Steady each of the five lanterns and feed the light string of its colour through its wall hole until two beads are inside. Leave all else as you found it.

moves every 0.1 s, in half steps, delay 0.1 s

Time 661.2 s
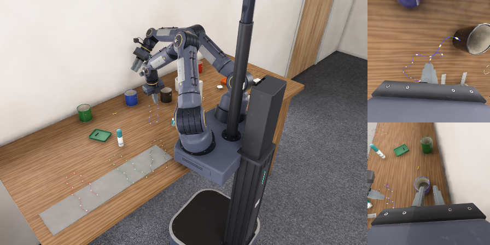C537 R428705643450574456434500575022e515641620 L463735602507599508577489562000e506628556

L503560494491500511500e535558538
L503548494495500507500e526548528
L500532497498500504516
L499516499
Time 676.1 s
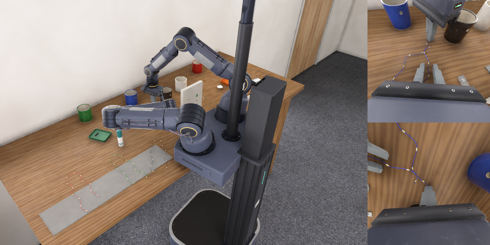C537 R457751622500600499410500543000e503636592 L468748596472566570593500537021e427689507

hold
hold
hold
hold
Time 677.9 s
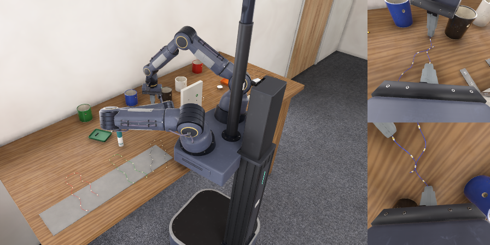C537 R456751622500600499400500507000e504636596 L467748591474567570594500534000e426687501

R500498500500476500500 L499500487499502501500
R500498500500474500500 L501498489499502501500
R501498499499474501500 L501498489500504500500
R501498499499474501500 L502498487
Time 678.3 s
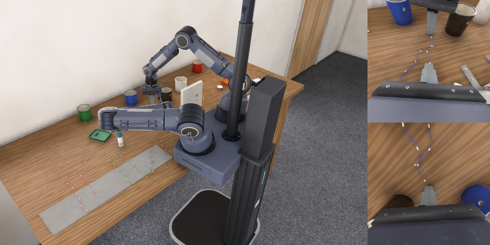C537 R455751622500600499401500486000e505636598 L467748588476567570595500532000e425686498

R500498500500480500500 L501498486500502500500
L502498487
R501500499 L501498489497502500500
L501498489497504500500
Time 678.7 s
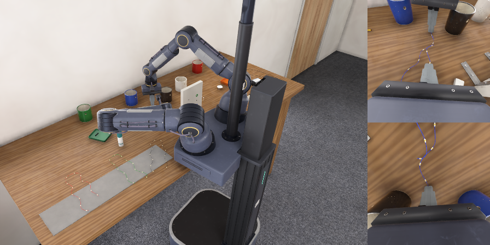C537 R455751622500600499403500475000e505636599 L467748586478567570595500531000e425685495

L501498489500504500500
L501498486
L502498487500502500500
L501498489
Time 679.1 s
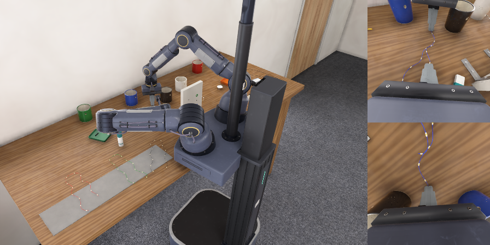C537 R455751622500600499403500475000e505636599 L466747583479568570596500528000e425683492

L501498489497504500500
L499498487
L501498486500504500500
L502498487
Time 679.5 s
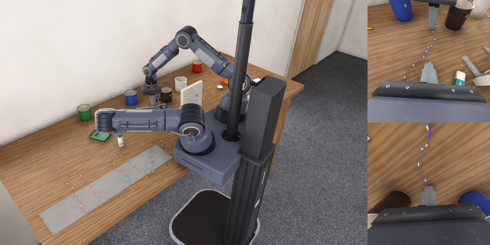C537 R455751622500600499403500475000e505636599 L466747581481569570596500526000e425681489

L502498490500502500500
hold
L501500499
hold
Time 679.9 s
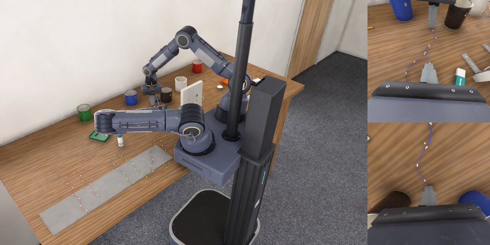C537 R455751622500600499403500475000e505636599 L466747579482569570597500525000e425680486

hold
R501498499500494500500 L492498497
R501498499500488500500 L482500495
R500498500500482500500 L473500492
R500498500501478501500 L472500493
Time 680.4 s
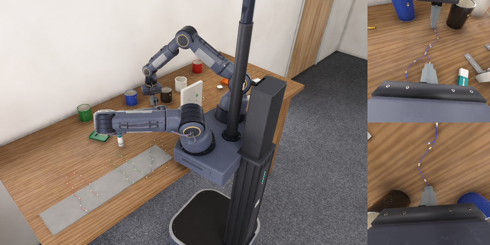C537 R455751622500600498404500471000e505637599 L464747579482569570597500525000e425679484

R500498500501472501500 L473496492
R500498497500470500500 L475492493
R499498499500470500500 L482480495
R500500500500474500500 L489470497
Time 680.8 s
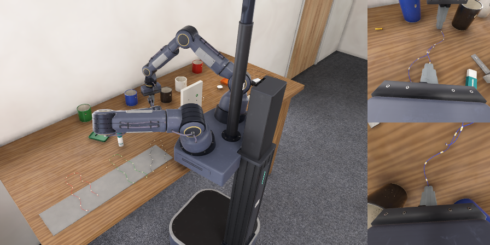C537 R454751622500600499413500451000e506637601 L457746577482569570597500525000e425675479

R503500500500482500500 L496466496
R503500500500488500500 L499472499
R501498499 L500484500
hold
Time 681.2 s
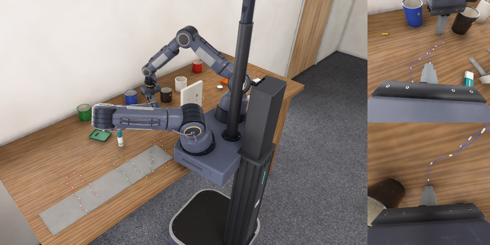C537 R454751622501600499419500441000e506637602 L456741577482569570597500525000e427667477

hold
L503498500
L503500500
L506512500
L510528502
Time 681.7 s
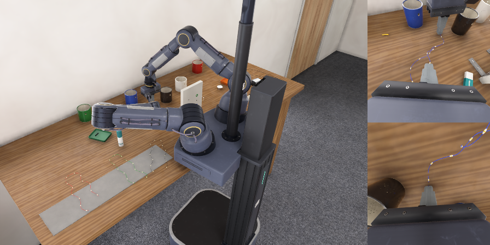C537 R454751622501600499419500441000e506637602 L456740577482569571597500525000e427666477

L511536501
R503498500500498500518 L510532502500500500518
L507518502
hold
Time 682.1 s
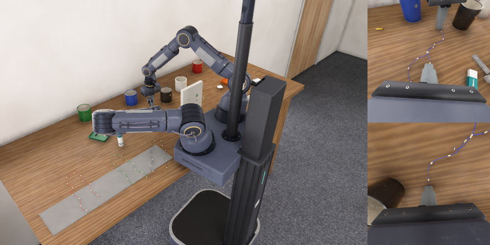C537 R454751622501600499420500440000e506637602 L458747577482569571597500525000e426675479

hold
hold
hold
hold
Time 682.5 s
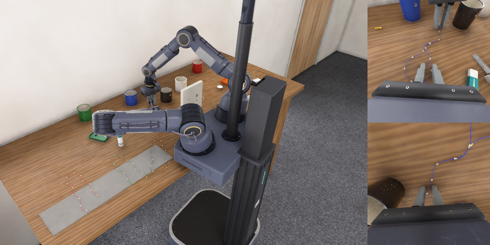C537 R454751622501600499420500440018e506637602 L458748577482569571597500525018e425676479

hold
hold
R501480499 L503486497
R501458499 L503472494
R503426500499502501500 L505452490
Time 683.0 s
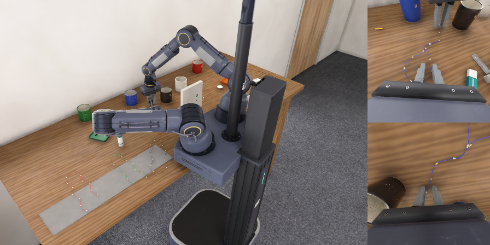C537 R454748622501600499420500440018e507636602 L458746577482569571597500525018e426675479

R501408504497506500500 L502438490500506500500
R490404512489526494500 L490434501499524501500
R479424519481544491505 L477444513497540500500
R476450522478546490500 L476466530490530495500e541380530
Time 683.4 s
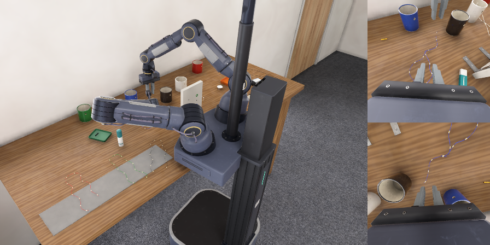C537 R452730623502600494413499451018e512629601 L457734576489569572599500514018e429658475

R482470519480540493500 L487486539483512494500e533410572
R482480516482536495500 L496498544479504492500e535422598
R482478516482538495500 L499502544478498493500e549420610
R475472520476546497500 L503506551472482493500e543448612
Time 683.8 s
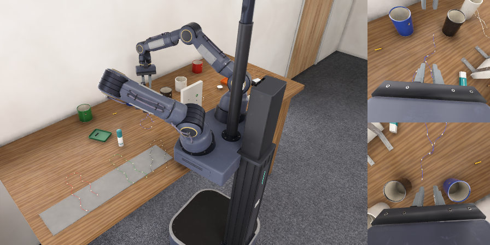C537 R448724627503598479403499478023e510634606 L453732584500577564600496504018e437637487

R468466524472556499500 L510514559464470490500e526488612
R462462529469562501500 L518520562458462487500e509522608
R458460528467564506500 L523520561455462487500
R456458532468568510500 L525520561455460487500
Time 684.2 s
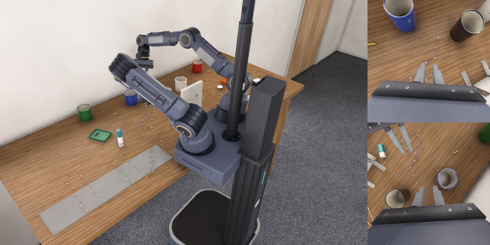C537 R440717633491591460402499519023e509643613 L455735597495591541596493527018e443632509

R457458533470566511500 L524518559460462488500
R457458531472560514500 L520514552464466490500
R462464529477554516500 L518512543468472491500
R471474521484542515500 L513508529478480493500
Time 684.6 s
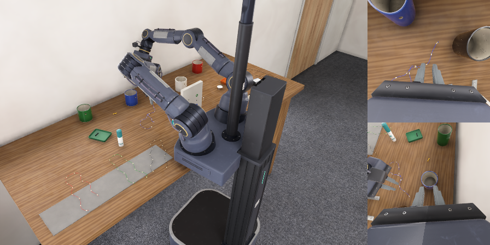C537 R431709640464580452420500560023e513646621 L459739609497599512585496552018e447642532

R481480515490530509500 L509504519486486496500
R490488507494516505500 L502500509493492498500
hold
hold
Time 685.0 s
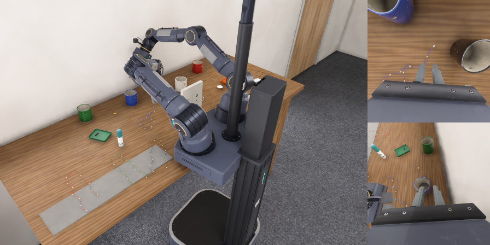C537 R427706643450574455433501574023e517643623 L461740613500600502580499560018e451647541

R502498496 L501500499
L501500499501502501500
L500502497501508501500
L499502493500518500500
L498506489500532500500
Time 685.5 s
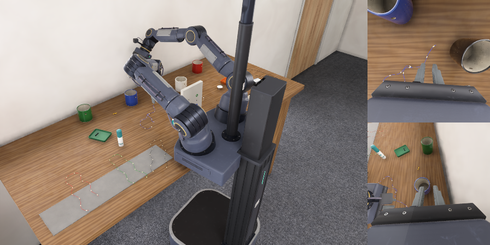C537 R427705643450574455433500574023e517643623 L461740613499600502582499558018e451648541

L495512486499544501500
L494520487499548501500
L495526488500544500500
L498530491500528500500
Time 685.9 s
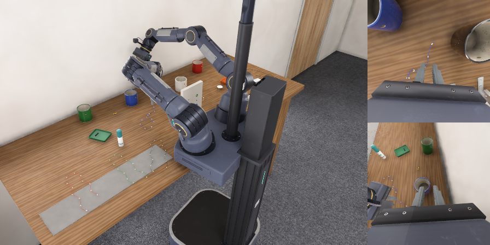C537 R427706643450574455433500574023e517643623 L460743611499600502594500533018e448650540

L500530494
L500520497
hold
L501500499
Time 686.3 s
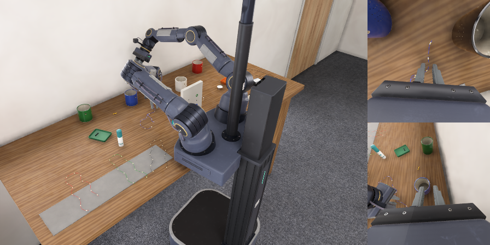C537 R427706643450574455433500574023e517643623 L459749610500600502598500521018e447654540

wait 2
L500502500
L499506499
L499508499
L500508500
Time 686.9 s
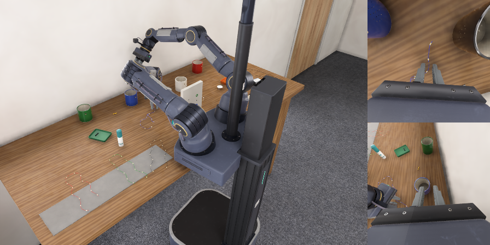C537 R427706643450574455433500574023e517643623 L459750610500600502598500521018e447654541

L501508499
L501508499
L500508497
L501498499
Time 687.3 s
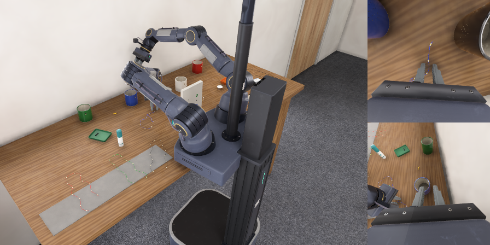C537 R427706643450574455433500574023e517643623 L459752610500600502598500521018e447656541

hold
hold
L500498497
hold
hold
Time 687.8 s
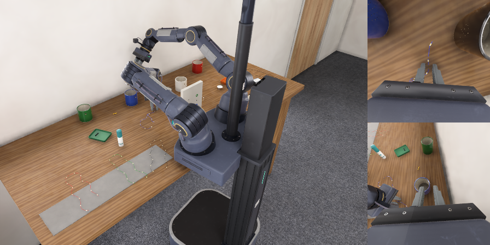C537 R427706643450574455433500574023e517643623 L459751610500600502598500521018e447656541

L500498500500500500482
hold
hold
hold
hold
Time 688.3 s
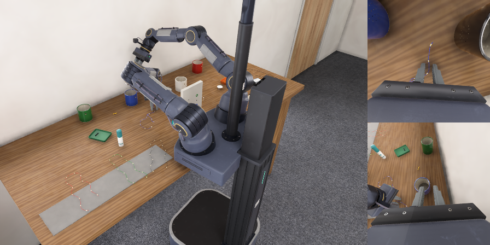C537 R427706643450574455433500574023e517643623 L459751610500600502598500521018e447656541

hold
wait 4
L500498497
L499498496
hold
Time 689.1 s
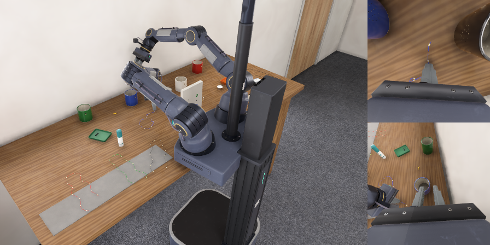C537 R427706643450574455433500574023e517643623 L459751610500600502598500521000e447656541

hold
hold
R500500497 L501482499
R500502497499500501500 L501466499
R500506494497500503500 L500458497503496497500
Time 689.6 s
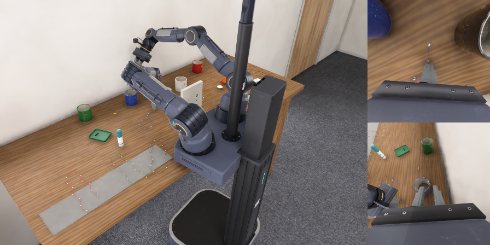C537 R427706643450574454433500574023e517643623 L459749610500600502598500521000e447655541

R500508494498500504500 L497466494503490494500
R497512494497500506500 L493476495505482493500
R497514494496500504500 L494486497505480490500
R496516493494500505500 L492492497506478489500
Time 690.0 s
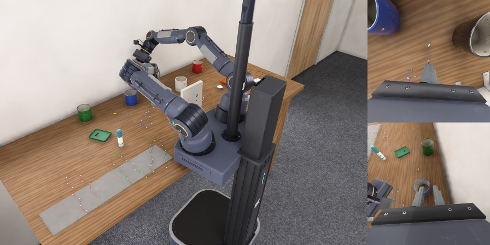C537 R426708642448571453433500574023e517644624 L458743610503600504595496530000e446651537

R495516491495500507500 L490492495506478489500
R496520490494500508500 L493492495506478489500
R496522490493500507500 L493492495506476489500
R495524491491500508500 L492494497508476490500
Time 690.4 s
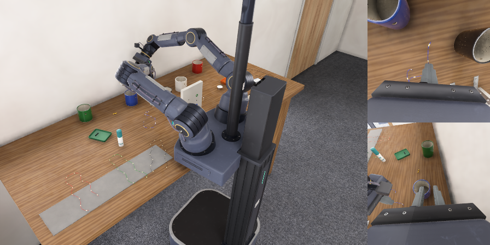C537 R425712641445567450433500574023e518647626 L456742609509599509590488542000e443651533

R493524490492500510500 L490492498508478490500
R493522490494500508500 L493492498508478490500
R495520491494500508500 L492492497509478492500
R496520493494500508500 L492492497509478492500
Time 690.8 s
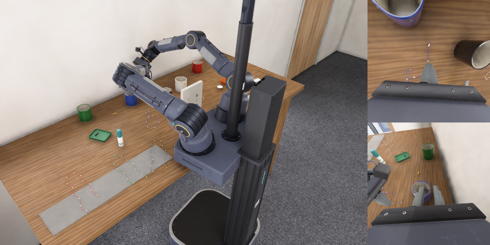C537 R424717639441560446433500574023e518651628 L454741609515597517579478557000e440651528

R498518491493500507500 L490490498510478491500
R496514493494500505500 L492492500509478492500
R496512493497500506500 L490492498509478492500
R497510494497500506500 L492492497510478493500
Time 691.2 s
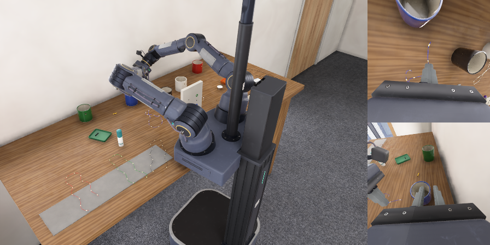C537 R422721638439555444433500574023e517655630 L452739609517595526567470567000e438650523

R500508494 L492492497509480495500
R502506496499500501500 L494494497507486496500
R502504496499500501500 L496496498504490496500
hold
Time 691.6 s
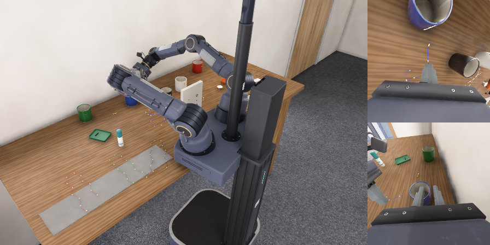C537 R422723637437553443433500574023e517657631 L450738609517593534557463573000e437649519

hold
R501498499 L501498499501500501500
hold
hold
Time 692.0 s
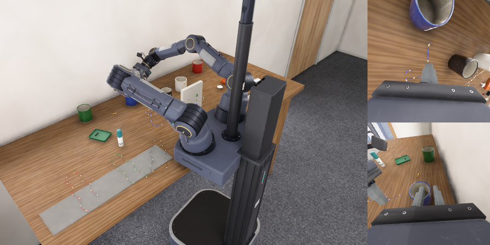C537 R422723637437552443433500574023e517658631 L450738609517592535556462574000e436648518

hold
hold
R502498496
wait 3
R497502494500506500500 L497500500
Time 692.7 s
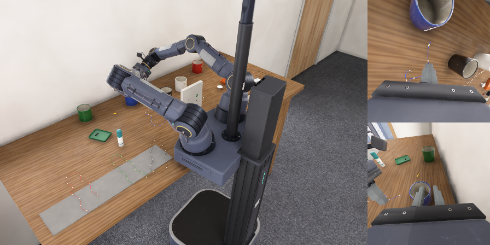C537 R422723637437552443433500574023e517658631 L450738609517592535556462574000e436648518

R493508490500510500500 L491502502500502500500
R487514485500516500500 L490504504
R484520482500520500500 L487506504500504500500
R484526482500520500500 L487506504500504500500
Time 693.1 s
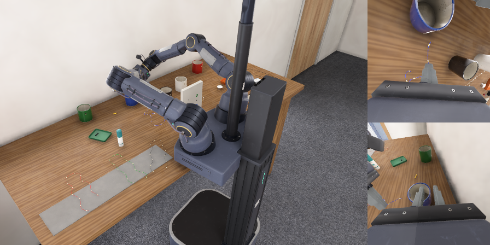C537 R420725636434552447438501578023e518656631 L448738610517592535556462573000e436650519

R487530485500516500500 L487506504500504500500
R491528490500510500500 L490504504
R496524493 L491504502500502500500
R500514497
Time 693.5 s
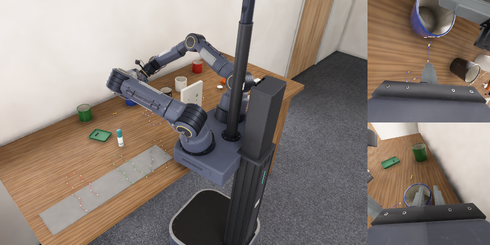C537 R417732633428552455447501585023e517656630 L445740611518592534558462572000e435653519

hold
hold
R501498499500500500483 L500498500
hold
hold
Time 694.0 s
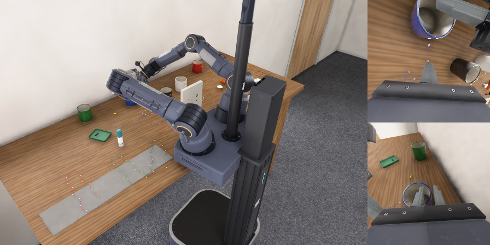C537 R417733633428552455447501585023e517657630 L445740611518592534559462572000e435653519

hold
hold
hold
hold
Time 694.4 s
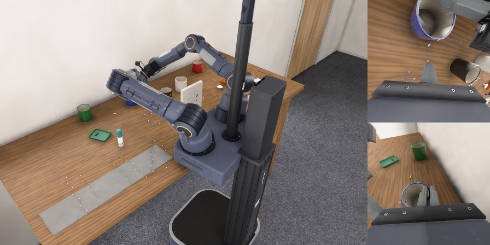C537 R417733633428552455447501585006e517657630 L445740611518592534559462572000e435654520

hold
R503498497500500500497
hold
hold
R501498499500500500505
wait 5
L510498508500490500500
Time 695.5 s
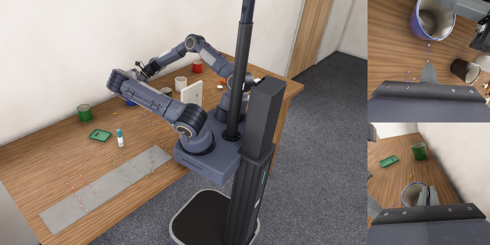C537 R417733633428553455447500585006e517657630 L445740611518592534559462572000e435653519

L515500513500482500500
L512500510500486500500
L504500504
L496498504
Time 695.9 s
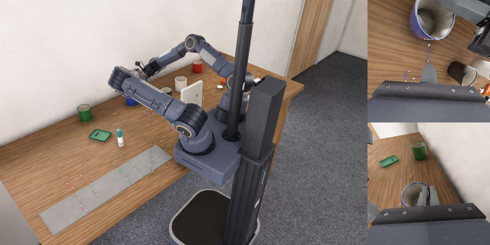C537 R417733633428553455447500585006e517657630 L446740613516592535553462576000e436652522

L490498507
L490496509
L490496509
L491496508501504501500
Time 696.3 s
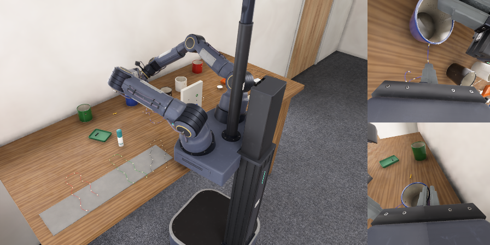C537 R417733633428553455447500585006e517657630 L445740614515592535552462577000e436653523

L490496507501506501500
L488496505500506500500
L488494505500506500500
L493496501
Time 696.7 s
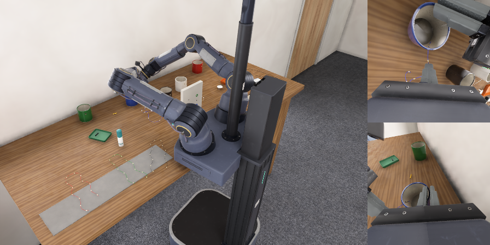C537 R417733633428553455447500585006e517657630 L442740617516592535554462575000e436655524

hold
hold
hold
L494496503500504500500
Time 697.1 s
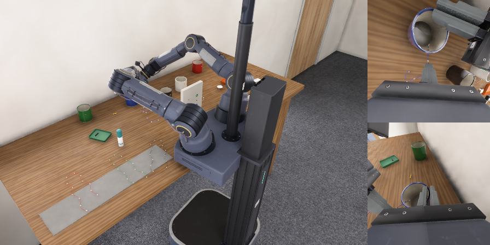C537 R417733633428553455447500585006e517657630 L441739617517592535556462574000e436656524

L485496508500508500500
L478496509501510501500
L478494509503510503500
L480494508503508503500
